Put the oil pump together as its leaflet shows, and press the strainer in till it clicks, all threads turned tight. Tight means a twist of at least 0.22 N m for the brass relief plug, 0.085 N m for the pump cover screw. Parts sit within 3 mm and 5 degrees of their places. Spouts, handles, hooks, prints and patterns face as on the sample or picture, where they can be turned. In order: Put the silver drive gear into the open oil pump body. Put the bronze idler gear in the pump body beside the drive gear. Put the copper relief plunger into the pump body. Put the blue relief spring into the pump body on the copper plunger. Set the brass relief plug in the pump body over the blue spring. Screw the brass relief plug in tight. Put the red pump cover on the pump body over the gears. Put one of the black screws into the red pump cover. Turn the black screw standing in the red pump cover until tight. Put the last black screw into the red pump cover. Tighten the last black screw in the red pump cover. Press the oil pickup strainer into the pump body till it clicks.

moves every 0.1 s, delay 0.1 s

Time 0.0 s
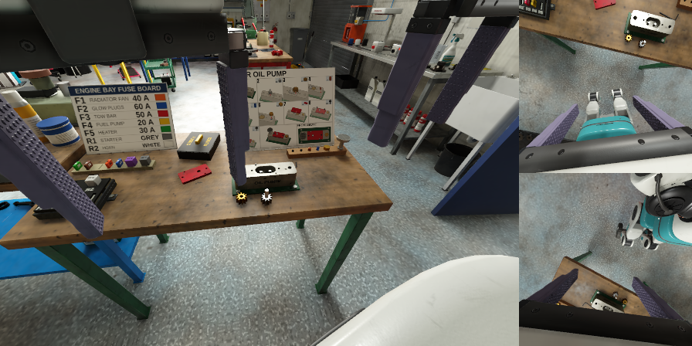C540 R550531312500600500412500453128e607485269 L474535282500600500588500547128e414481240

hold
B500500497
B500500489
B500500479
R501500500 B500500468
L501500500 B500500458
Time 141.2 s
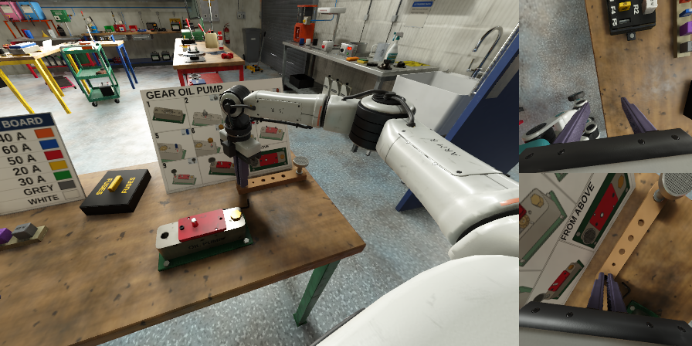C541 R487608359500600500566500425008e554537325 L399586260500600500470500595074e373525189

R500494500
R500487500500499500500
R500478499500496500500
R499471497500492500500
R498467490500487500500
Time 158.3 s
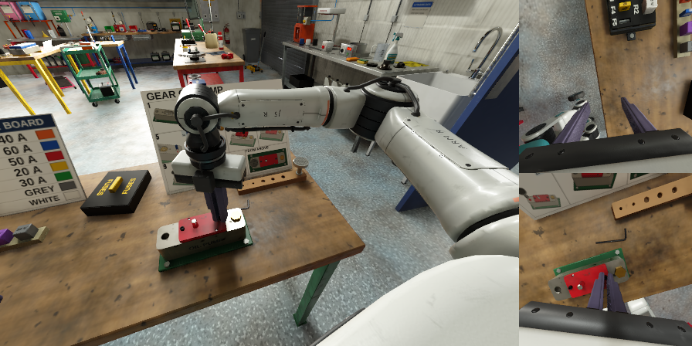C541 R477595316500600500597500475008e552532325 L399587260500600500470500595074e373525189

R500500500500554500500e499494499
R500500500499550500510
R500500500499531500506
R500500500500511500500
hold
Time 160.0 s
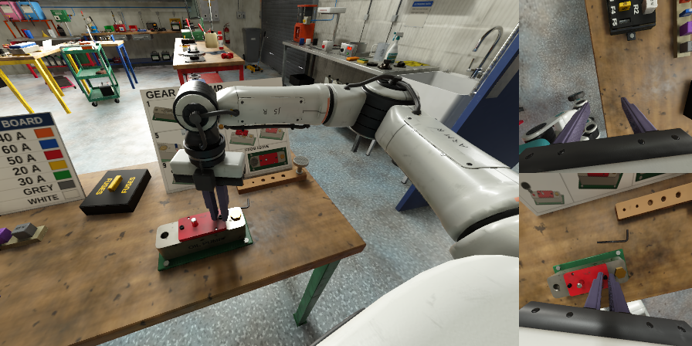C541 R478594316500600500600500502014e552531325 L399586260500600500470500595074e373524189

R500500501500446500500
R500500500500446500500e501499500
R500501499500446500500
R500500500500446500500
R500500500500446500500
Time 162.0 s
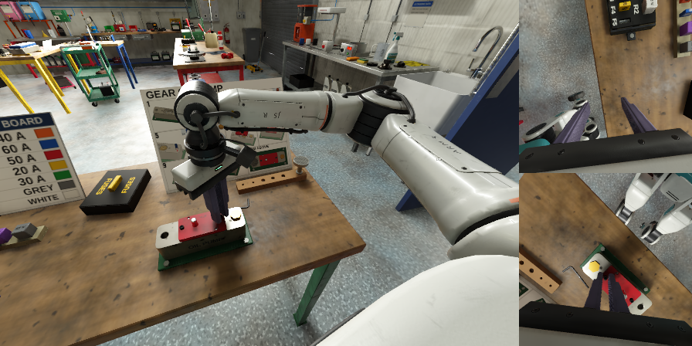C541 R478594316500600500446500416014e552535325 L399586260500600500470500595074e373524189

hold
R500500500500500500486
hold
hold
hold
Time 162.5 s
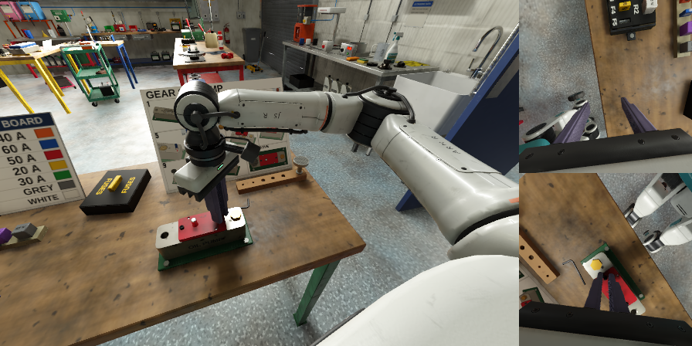C541 R478594316500600500455500411011e552535325 L399586260500600500470500595074e373524189

hold
hold
R500500500500504500500
R500500500500523500500
R500500500500542500500
R500500500500551500500e501497500
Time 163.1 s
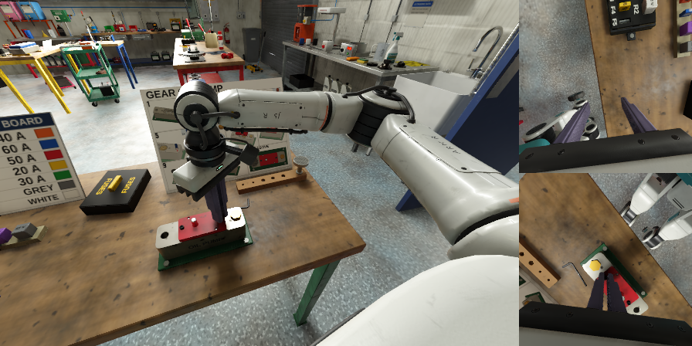C541 R478594316500600500441500419008e552535325 L399586260500600500470500595074e373524189

R500500500499553500500
R500500500499554500500
R500500500500554500500
R500500500500554500500
R500500501500554500500
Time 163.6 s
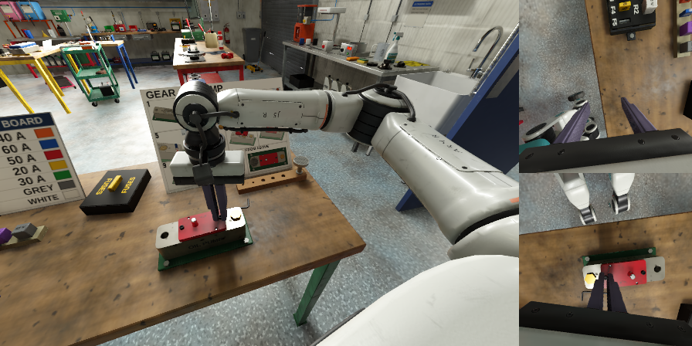C541 R477594316500600500400500507008e552535325 L399586260500600500470500595074e373524189

R500500500500554500500e501497500
R500500500500554500500
R500500500500554500500
R500500500500554500500
R500500500500554500500
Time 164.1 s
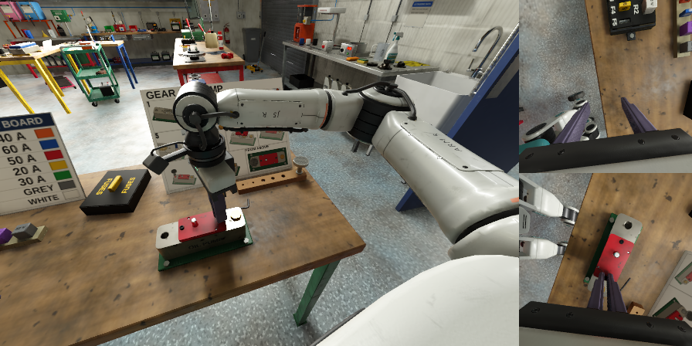C541 R477594316500600500455500589008e552534325 L399586260500600500470500595074e373524189

R500500500500554500500e503495500
R500500500500554500500
R500500500500554500500
R500500500500554500500
R500500500500554500500
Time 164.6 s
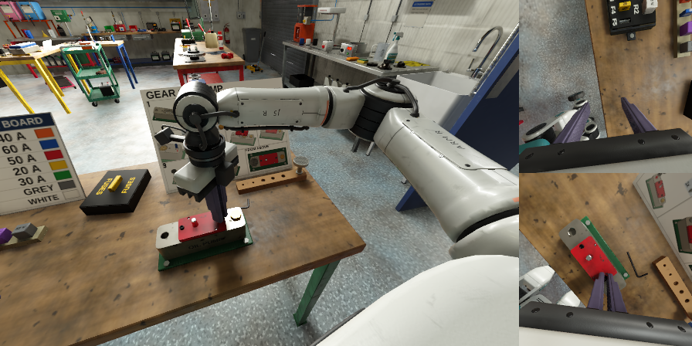C541 R477594316500600500554500584008e552532325 L399586260500600500470500595074e373524189

R500500500500554500500
R500500500500554500500
R500500500500554500500
R500500500500554500500
R500500500500554500500e502496500
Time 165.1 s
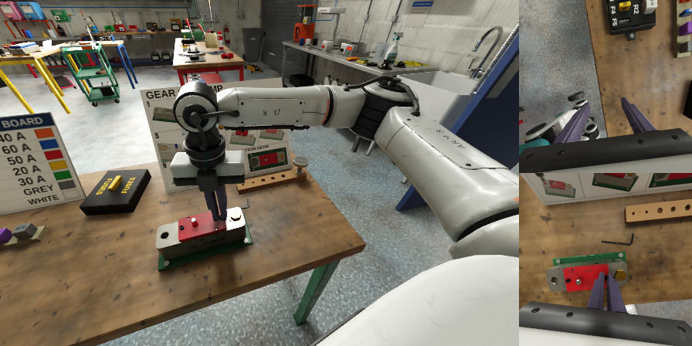C541 R477594316500600500600500496008e552532325 L399586260500600500470500595074e373524189

R500500500500554500500
R500500500500554500500
R500500500500550500510
R500500500500531500506
R500500500500511500500
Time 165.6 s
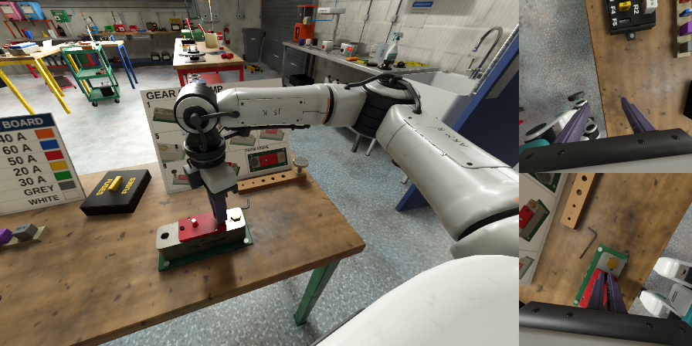C541 R478595316500600500549500413008e552531325 L399586260500600500470500595074e373525189

hold
hold
R500500500500500500500
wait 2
R500500500500477500500
R500500500500454500500
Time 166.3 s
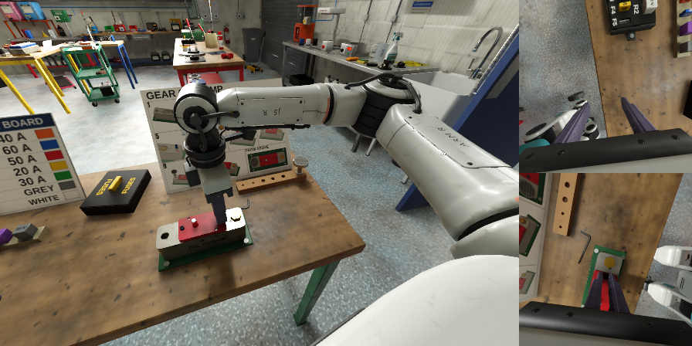C541 R478595316500600500545500411014e552531325 L399586260500600500470500595074e373525189

R500500500500447500500e501500500
R500500500500446500500
R500500500500446500500
R500500500500446500500
R500500500500446500500
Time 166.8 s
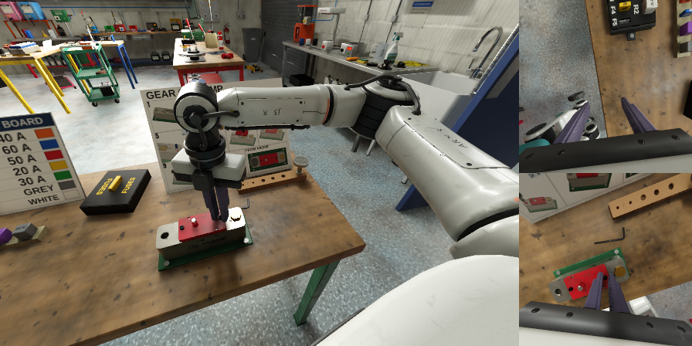C541 R478595316500600500600500491014e552531325 L399586260500600500470500595074e373525189

R500500500500446500500
R500500500500446500500
R500500500500446500500
R500500500500446501500
R500500500500446501500
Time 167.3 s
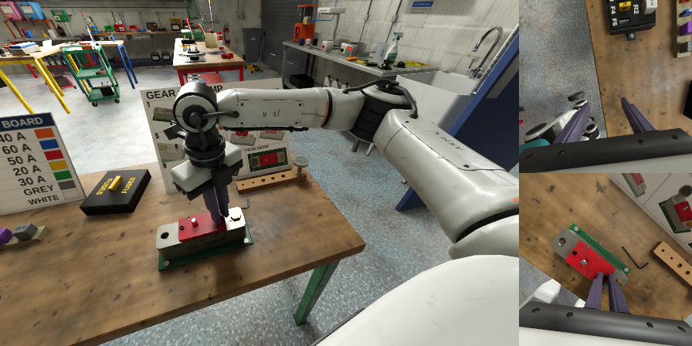C541 R478595316500600500558500582014e552533325 L399586260500600500470500595074e373525189

R500500500500446500500e501499500
R500500500500446500500
R499500500500446500500
R500500500500446500500
R500500500500446500500
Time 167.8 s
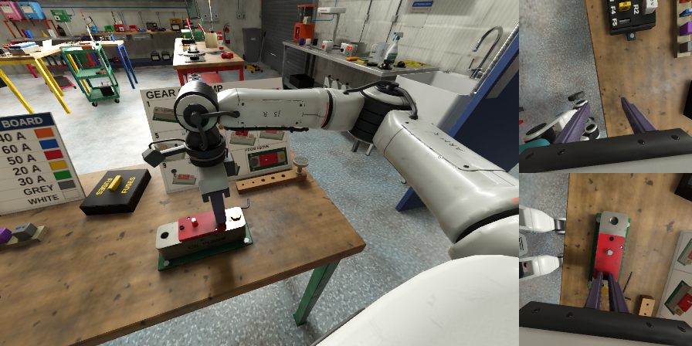C541 R477594316500600500459500591014e552533325 L399586260500600500470500595074e373524189

R500500500500446500500
R500500500500446500500
R500500500500446500500
R500500500500446500500
R500500500500446500500e501498500
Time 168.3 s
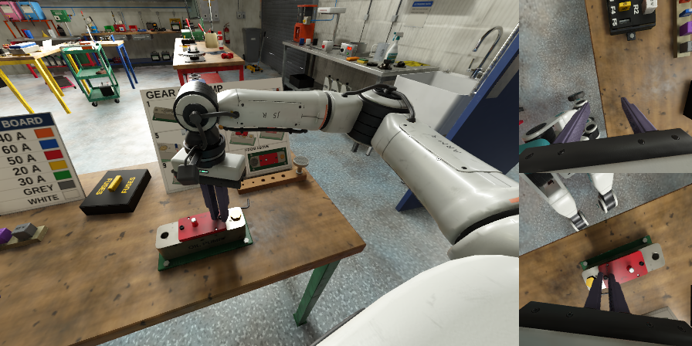C541 R477594316500600499401500511014e552535325 L399586260500600500470500595074e373524189

R500500500500447500500
R500500501501447500500
R500501500500446501500
R500500500500449500500
R500500500500469500500
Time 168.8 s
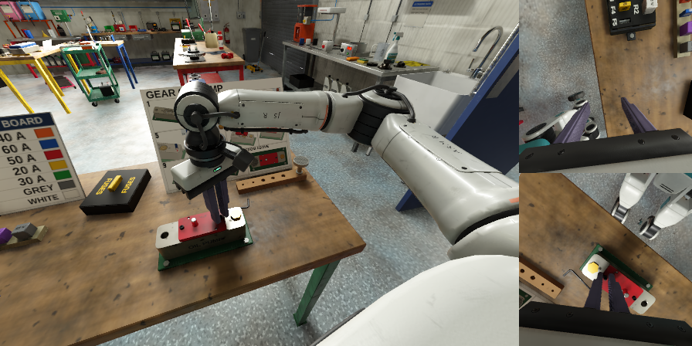C541 R478594316500600499439499421014e552535325 L399586260500600500470500595074e373524189

R500500500500490500500
hold
R500500500500500500486
hold
hold
hold
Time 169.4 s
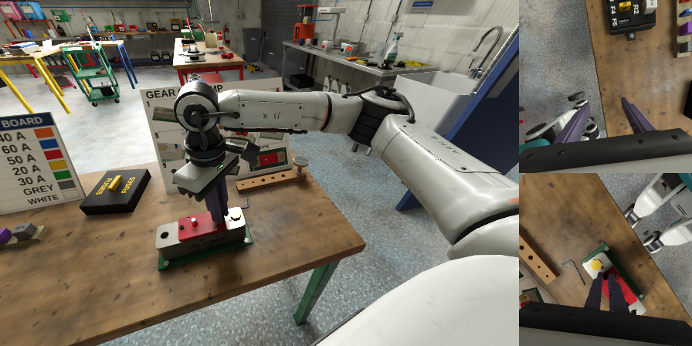C541 R478594316500600500455500411014e552535325 L399586260500600500470500595074e373524189

hold
hold
R500500500500504500500
R500500500500523500500
R500500500500542500500
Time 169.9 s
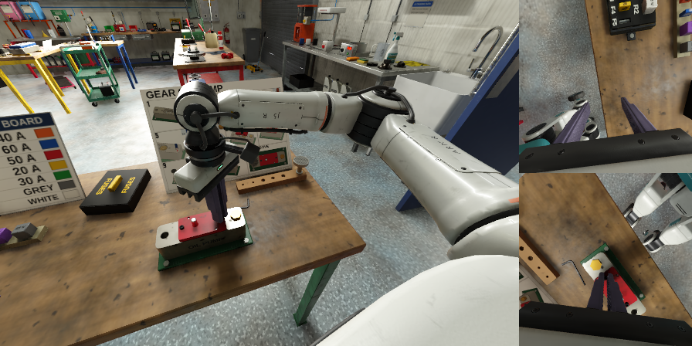C541 R478594316500600500452500412008e552535325 L399586260500600500470500595074e373524189

R500500500500551500500
R500500500500553500500
R500500500500554500500e502495500
R500500500500554500500
R500500500500554500500
